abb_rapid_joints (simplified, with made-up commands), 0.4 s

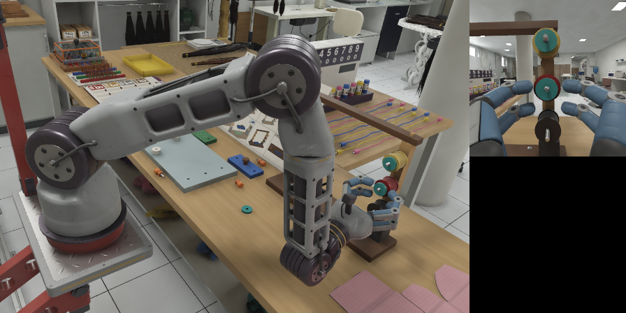R joints 47 57 114 -48 -102 96, 828 -336 174, 95 4 30, 4 -100 1, 39, tips 18 -27 130, 18 27 131, -18 27 130, -18 -27 130. Torso joints 440. Base. Camera 119 -678 648, 54 67 -51, 81 -59 8
MoveAbsJ [47.1,57.3,114.4,-48.0,-102.1,95.8], v10, fine, tool0;
g_MoveTo 38.6;
Set_thumb [18.3,-27.2,130.4];
Set_index [18.4,27.4,130.5];
Set_middle [-18.4,27.1,130.4];
Set_ring [-18.4,-26.6,130.2];
Set_torso [439.9];
Set_base [0.0,0.0,0.0];

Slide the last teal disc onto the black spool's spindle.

MoveAbsJ [49.4,53.4,122.0,-49.4,-99.2,93.4], v100, fine, tool0;
g_MoveTo 38.3;
Set_thumb [18.5,-27.0,130.6];
Set_index [18.4,27.8,130.6];
Set_middle [-18.4,26.4,130.5];
Set_ring [-18.4,-26.1,130.3];
Set_base [0.0,0.2,0.0];
